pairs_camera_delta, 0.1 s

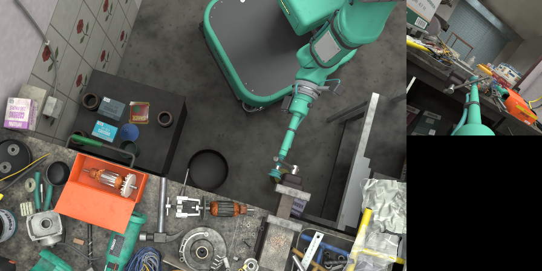R 167 97 929, -36 92 -11, -66 -34 -67, 40. Camera 1007, 0 -13 -99

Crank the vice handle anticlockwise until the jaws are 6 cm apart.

position x=+45 y=+9 z=-27 rotation rx=-0.2 ry=+0.0 rz=+0.1
